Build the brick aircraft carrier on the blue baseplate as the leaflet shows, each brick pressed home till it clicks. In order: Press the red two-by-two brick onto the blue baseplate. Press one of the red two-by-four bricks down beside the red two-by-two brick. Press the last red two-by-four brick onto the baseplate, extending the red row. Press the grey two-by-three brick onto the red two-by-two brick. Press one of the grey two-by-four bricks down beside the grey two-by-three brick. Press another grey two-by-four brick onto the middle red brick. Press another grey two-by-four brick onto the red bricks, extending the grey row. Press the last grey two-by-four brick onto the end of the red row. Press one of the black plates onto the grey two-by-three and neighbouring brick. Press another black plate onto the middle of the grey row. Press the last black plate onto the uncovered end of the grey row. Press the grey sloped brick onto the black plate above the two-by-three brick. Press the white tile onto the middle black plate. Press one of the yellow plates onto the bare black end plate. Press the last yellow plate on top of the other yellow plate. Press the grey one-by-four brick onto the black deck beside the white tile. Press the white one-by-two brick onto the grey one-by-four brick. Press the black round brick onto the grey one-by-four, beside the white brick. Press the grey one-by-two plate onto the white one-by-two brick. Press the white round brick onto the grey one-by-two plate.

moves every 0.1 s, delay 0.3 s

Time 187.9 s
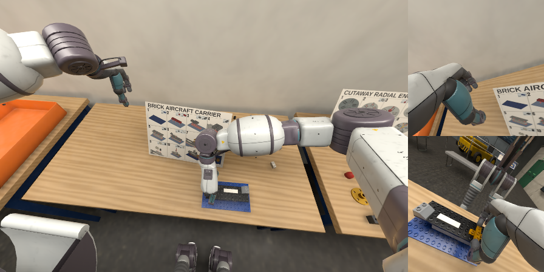C554 R508667296507600499489500401026t524526634i525588635m509556579e607580312 L419595370500600500524500403069t521487653i530397655m506398654e334532272

R500494500t500498500i499504500m500499506
R500489500t500500499i500502500m500498509
R500486500t500497503i499504503m500498509
R500484500t497494509i498506509m500499508
R500485501t496491515i497506513
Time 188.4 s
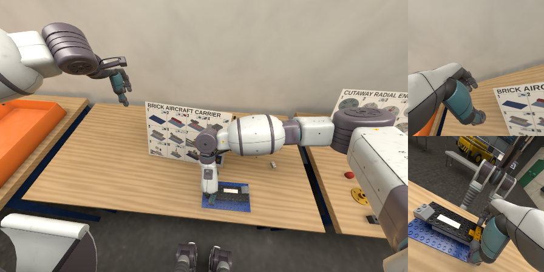C554 R508665296507600500489500401029t524524634i525592635m509555582e608578312 L419595370500600500524500403069t521487653i530397655m506398654e334532272

R499489501t495494513i498506512m500501504
R499494500t498495508i499504507
R500498499t500498503
Rt499499501
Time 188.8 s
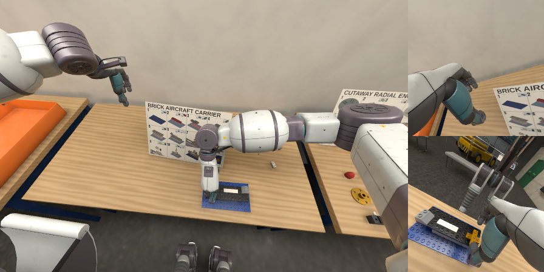C554 R508659297507600500489501401039t521517645i522599646m509554591e609576313 L419595370500600500524500403069t521487653i530397655m506398654e334532272

Rt500500499
Rt501501499
Rt502496501i500504502m499500505
Rt502488503i503513504m498504525
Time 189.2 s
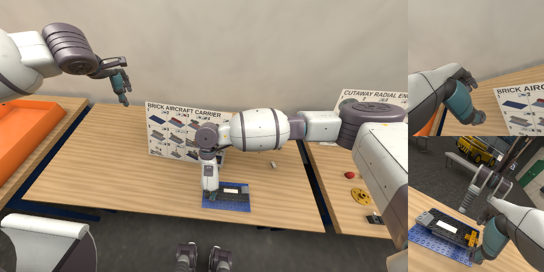C554 R508658296507600500489500401044t520514651i522602651m509555593e609575313 L419595370500600500524500403069t521487653i530397655m506398654e334532272

Rt501480504i505520504m497530551
Rt502478501i506518501m498558553
Rt501484499i503513498m499569535
Rt499491498i504507498m499549512
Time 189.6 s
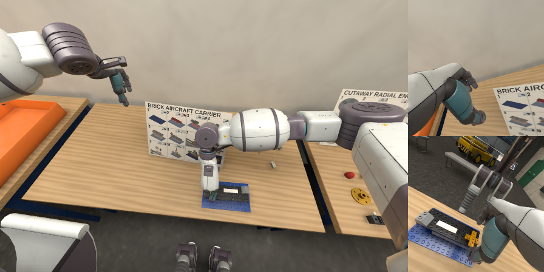C554 R508658296507600500489500401056t522507652i523611654m507555608e609575313 L419595370500600500524500403069t521487653i530397655m506398654e334532272

Rm500524501
Rm500508500
hold
hold
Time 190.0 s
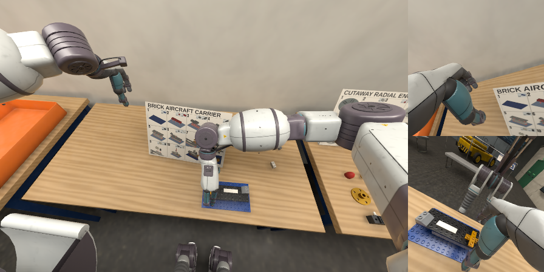C554 R508658296507600500489500401117t522487652i528625655m506625655e609575313 L419595370500600500524500403069t521487653i530397655m506398654e334532272

R504495503500503500500t500507502i500499500m500498500
R510491507500505500500t500510502i500496501m500494500
R518489512500508501500t500513501i500493500m500491500
R525491517500510501500t500512500i500494499m500489500
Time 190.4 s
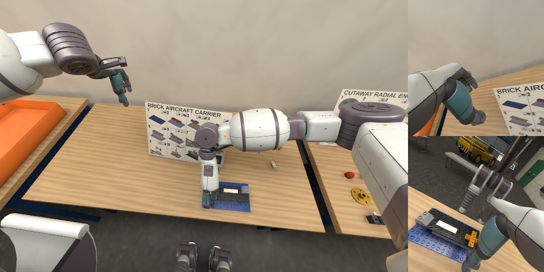C554 R508658296507600499488500401119t521486652i530627654m506630655e610575313 L419595370500600500524500403069t521487653i530397655m506398654e334532272

R531492522500511501500t500510499m500489500
R536494524500511501500t500509500i500495499m500489500
R538495526500511501500t500510500i500493500m500489500
R538496526501510500500t500511500i500490500m500489500e529486479
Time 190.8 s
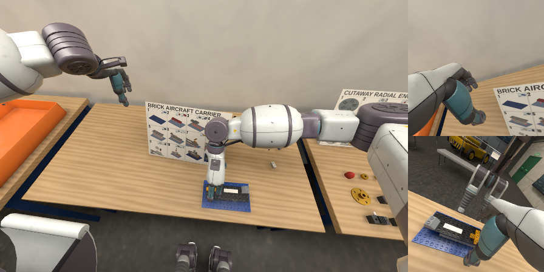C554 R517653302506600499476500403097t521501653i530617655m506619655e622571306 L419595370500600500524500403069t521487653i530397655m506398654e334532272

R538497526501510500500t500511500i500489500m500489500e525486480
R538498526500510500500t500510500i500489500m500489500
R538499526500510500500t500509500i500490500m500489500
R538501526501510500500t500508500i500489500m500489500
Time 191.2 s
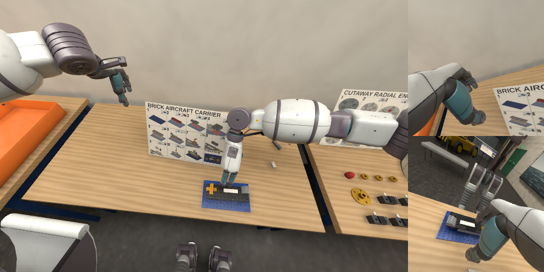C554 R532651313504600498461500408073t521513653i529608655m506606655e634565296 L419595370500600500524500403069t521487653i530397655m506398654e334532271

R538501527501509500500t500508500i500489500m500488500
R538501526501509500500t500508500i500489500m500488500
R538502526501510500500t500509500i500489500m500495500
R538502526501510500500t500502500i500494500m500495500
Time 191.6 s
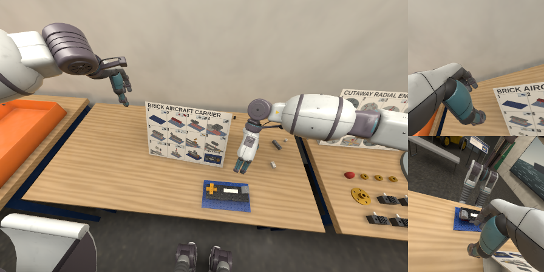C554 R549651325503600498447500415049t521524653i529595655m506592655e643563288 L419595370500600500524500403069t521487653i530397655m506398654e334532272

R538503526501510500500t500503500i500495500m500498500
R538504526501509500500t500500499m500499500e507495492
R538505526501509500500t500505499i500495499m500498499
R538505527501510500500t500502500i500499500m500499500
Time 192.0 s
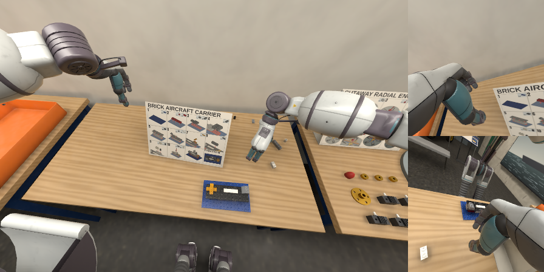C554 R565651336502600498436500424032t521531653i529584655m506583655e647562282 L419595370500600500524500403069t521487653i530397655m506398654e334532272

R538507526501510500500t500501500i500499499
R538508525501510500500t500505499i500497499m500498499
R537510525501510500500t500500501i500501500m500501500
R536512525501511500500t500500501m500501500
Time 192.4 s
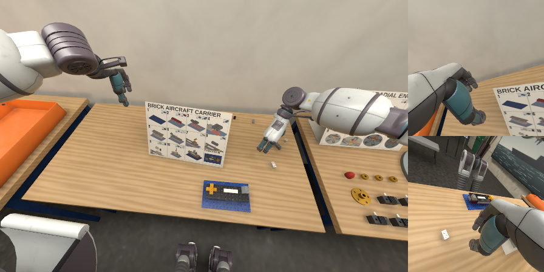C554 R582653348501600498425500434026t522534653i529580655m506581654e649561280 L419595370500600500524500403069t521487653i530397655m506398654e334532271

R533515523501511500500
R530517520501510499500
R523519516501509499500
R516519511502508500500
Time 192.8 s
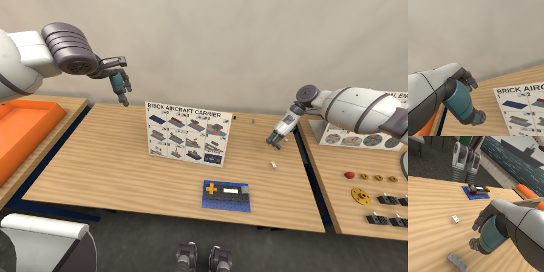C554 R597658358500600499416499446026t521535653i529581654m506582654e648564280 L419595370500600500524500403069t521487653i530397655m506398654e334532272

R508517506
R503514502501502499500
R500508501
hold
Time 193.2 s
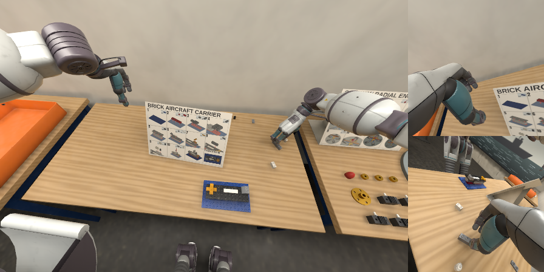C554 R607666364499600500409499458027t521534654i529581654m506582654e646568281 L419595370500600500524500403069t521487653i530397655m506398654e334532271

hold
hold
R498503496
R497506493
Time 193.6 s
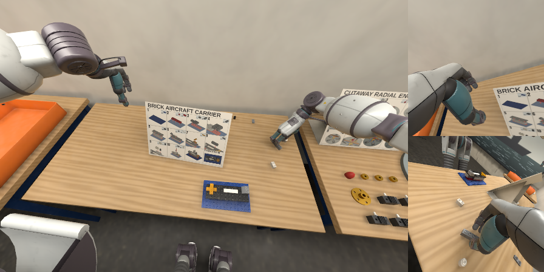C554 R607669365500600500409500459027t521535654i529581654m506582654e646569281 L419595370500600500524500403069t521487653i530397655m506398654e334532271

R498511494e500501500
R500513498t500503500i500499500m500499500
R500512500t500506500i500495500m500495500
R500509500t500506500
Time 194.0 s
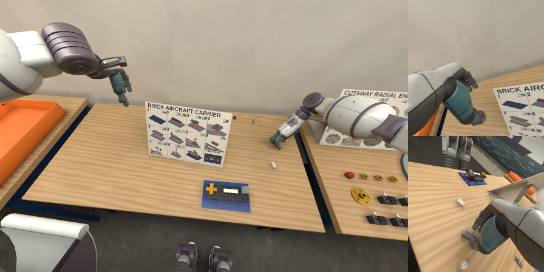C554 R606671363500600500409500458027t521535654i529581654m506582654e646569280 L419595370500600500524500403069t521487653i530397655m506398654e334532272

R500504501t500506500i500495500m500495500
Rt500505500i500495500m500495500
Rt500505500i500495500m500495500
Rt500500499i501500500m500495500
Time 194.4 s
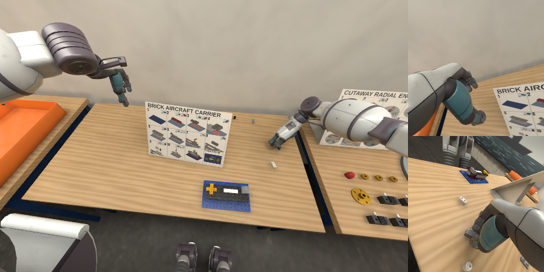C554 R606675363500600500409500458017t522540654i529577655m506578654e645571281 L419595370500600500524500403069t521487653i530397655m506398654e334532271

Rt501511497i500494498m500498499
Rt502523492i500487495m500495497
Rt503531488i499481493m500493496
Rm500491496
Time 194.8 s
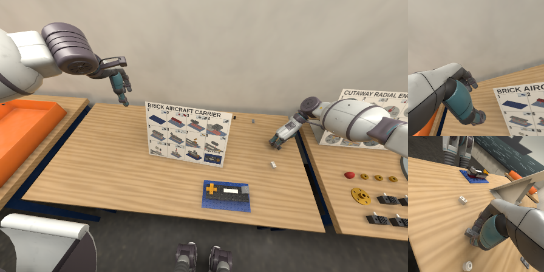C554 R606675363500600500409500458013t522541654i530575655m506574655e645571282 L419595370500600500524500403069t521487653i530397655m506398654e334532272

R500499499i499480493m501490496
R499492499500499500500i500480492
R497483497500498500500
R490475491500494501500
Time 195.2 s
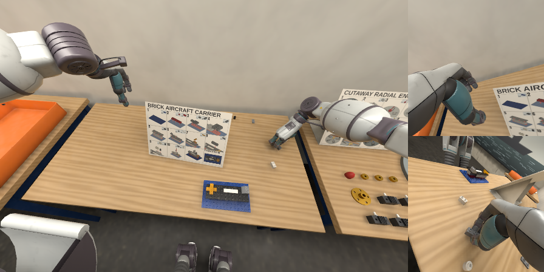C554 R606675363500600500409500458009t522545653i529575655m505574654e645571281 L419595370500600500524500403069t521487653i530397655m506398654e334532272

R482473483499491501500
R474474476499488500500
R468477471499487500500
R465481468499487501500
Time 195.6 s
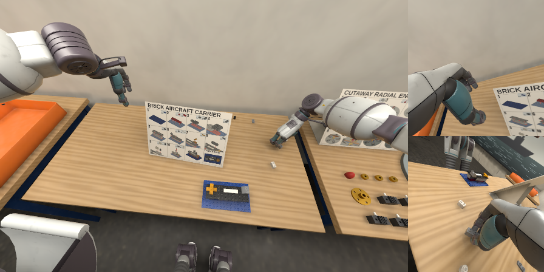C554 R603667360500600501412500453009t522544653i530574655m506574654e648566279 L419595370500600500524500403069t521487653i530397655m506398654e334532271

R464484467499487501500
R464487465499488501500
R463489465499488501500e502494499
R462491464499488501500
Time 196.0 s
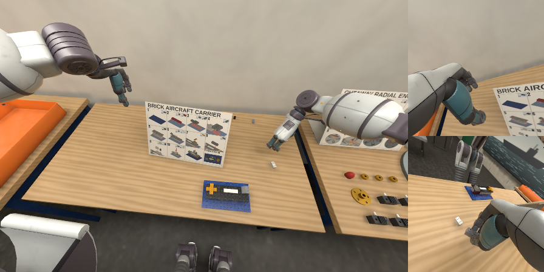C554 R590658348500600500422500437009t522544653i530574655m506574654e652562275 L419595370500600500524500403069t521487653i530397655m506398654e334532272

R462492465499488500500
R462494464498488500500
R462495465498488501500
R462496465499488501500
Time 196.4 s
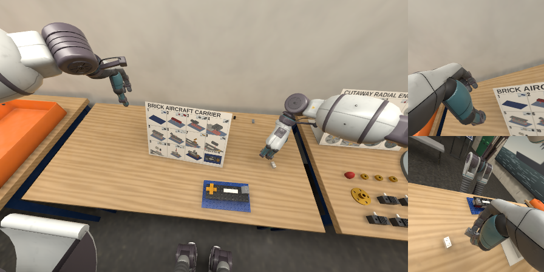C554 R574653333500600500435500424009t522544653i530574655m506574654e652561275 L419595370500600500524500403069t521487653i530397655m506398654e334532272

R462497465499488501500e491504513
R461498465499488501500e488504517
R462499465499488500500
R462501465499488500500
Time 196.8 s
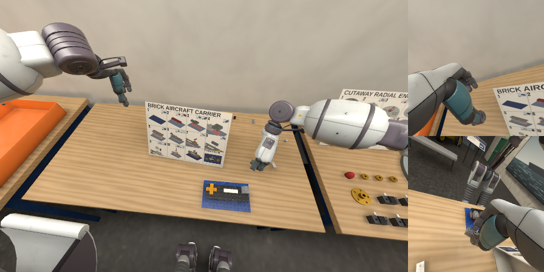C554 R558651317500600499449499414009t522544653i530574655m506574654e649562279 L419595370500600500524500403069t521487653i530397655m506398654e334532272

R462503465499487501500
R463505466499487501500
R466508468499487501500
R471511473499487500500e473514523
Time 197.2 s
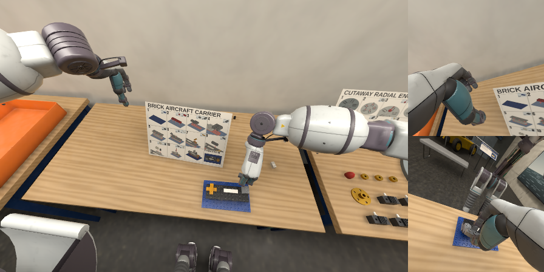C554 R541651302500600499466499406009t522544653i530574655m506574654e642566288 L419595370500600500524500403069t521487653i530397655m506398654e334532272

R478514479499489500500e475513520
R487515489499493500500
R495516495499497501500
R499509499500499501500
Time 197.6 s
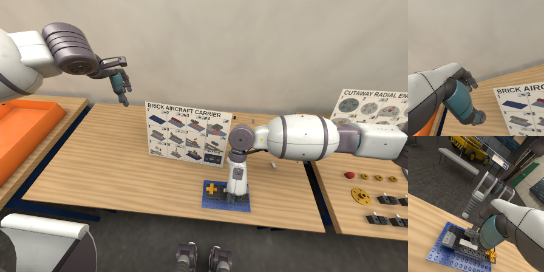C554 R528656289500600498485498401009t522544653i530574655m506574654e630573298 L419595370500600500524500403069t521487653i530397655m506398654e334532272

hold
hold
hold
R500501501500499500500
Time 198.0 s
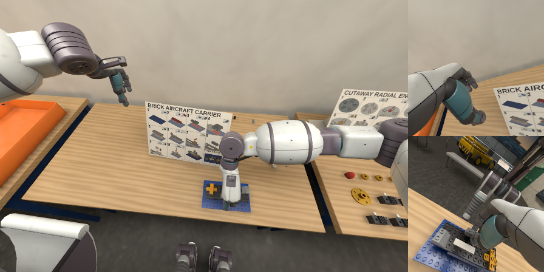C554 R525660287500600497490497401009t522544653i530574655m506574654e628576299 L419595370500600500524500403069t521487653i530397655m506398654e334532271

R500503502500497500500
R500504502
R500503501
R500502500
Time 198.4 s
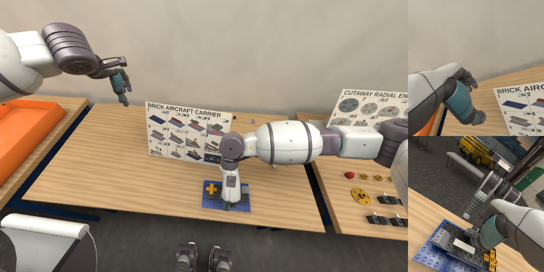C554 R525661287500600497491497400009t522544653i530574655m506574654e627576299 L419595370500600500524500403069t521487653i530397655m506398654e334532272

R499501500
hold
R501500501
hold
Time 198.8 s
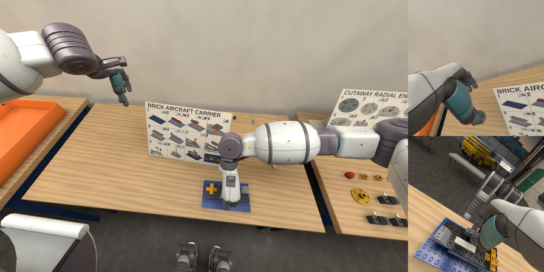C554 R525662287500600497492497400009t522544653i530574655m506574654e627576299 L419595370500600500524500403069t521487653i530397655m506398654e334532272

R502500500
R500500498
hold
R499501499t504528489m500489495
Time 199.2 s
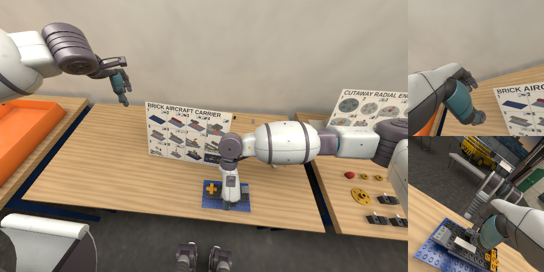C554 R525662288500600497492497400009t522544653i530574655m506574655e627576299 L419595370500600500524500403069t521487653i530397655m506398654e334532272

R500502501
R499507501
R499511501
R499510501
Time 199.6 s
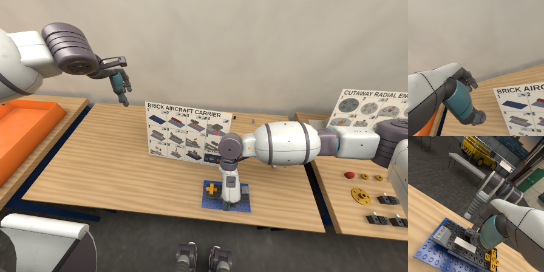C554 R525662287500600497492497400009t522544653i530574654m506574654e627576299 L419595370500600500524500403069t521487653i530397655m506398654e334532272

Rt503528489i499481493m500491496
R500510501
hold
R499509501
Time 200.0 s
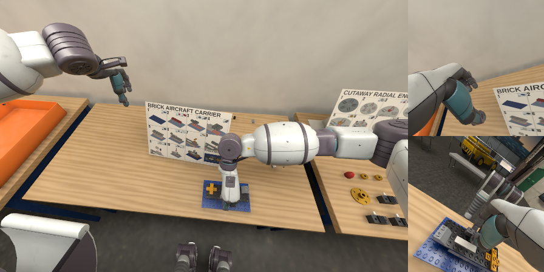C554 R525663288500600498493498400009t522545653i530574654m506574654e627577300 L419595370500600500524500403069t521487653i530397655m506398654e334532272

R499502501
R499496501
R500495500501500501500
R501497499502500501500
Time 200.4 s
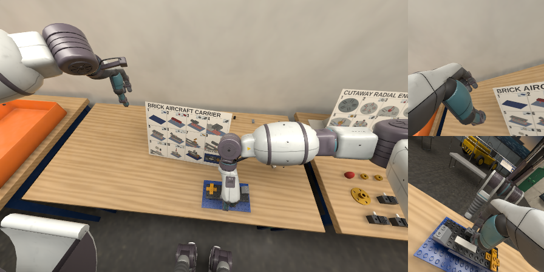C554 R525663288500600498493498400009t521545653i529574655m505575654e627577300 L419595370500600500524500403069t521487653i530397655m506398654e334532272

R501501498
hold
R500501500
R501501501
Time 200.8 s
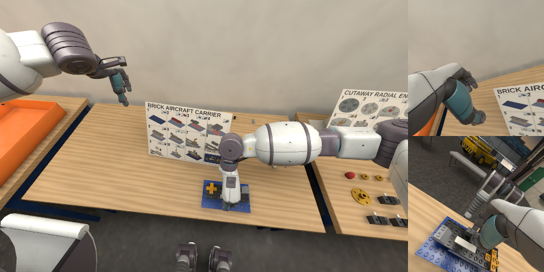C554 R525662287500600500493499400009t521545653i529574655m505575654e628576299 L419595370500600500524500403069t521487653i530397655m506398654e334532272

R501500500
R500500498
R499500498
R498500499
